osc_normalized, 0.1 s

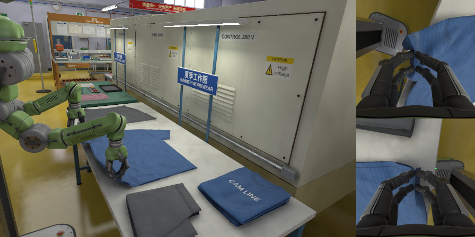R 405 -312 74, 0 0 -100, -100 -2 0, 0, tips 18 -8 147, 18 7 147, -18 5 147, -18 -11 147. L 312 160 122, 0 0 -100, 94 33 0, 0, tips 18 4 147, 18 -11 146, -18 -10 147, -18 6 147. Base. Camera 166 -1199 667, 50 80 -33, 86 -51 5

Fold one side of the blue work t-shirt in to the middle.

[0.028, 0.002, 0.015, 0.000, 0.000, 0.000, 0.99, 0.000, 0.000, 0.000, 0.000, 0.000, 0.000, 0.000, 0.000, 0.000, 0.000, 0.000, 0.000, 0.064, 0.003, 0.040, 0.000, 0.001, -0.047, 1.00, 0.000, 0.000, 0.000, 0.000, 0.000, 0.000, 0.000, 0.000, 0.000, 0.000, 0.000, 0.000, 0.000, 0.000, 0.000]
